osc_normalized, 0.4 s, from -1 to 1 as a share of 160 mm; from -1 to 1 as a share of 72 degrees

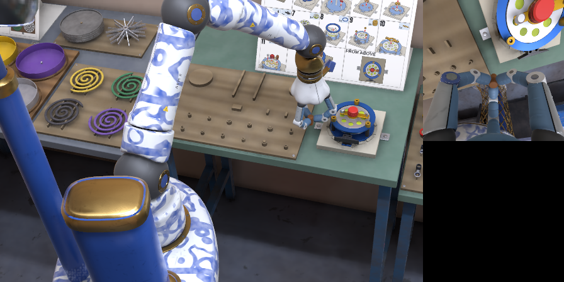R 383 -355 80, 1 -1 -100, -91 -41 0, 10, tips 0 -13 131, 12 7 131, -11 6 131. Base. Camera -878 -301 1317, 69 11 -71, 5 -99 -10

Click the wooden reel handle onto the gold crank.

[0.116, -0.490, 0.106, 0.004, 0.002, -0.092, 1.00, 0.000, 0.000, 0.000, 0.000, 0.000, 0.000, 0.000, 0.000, 0.000, 0.000, 0.000, 0.000]
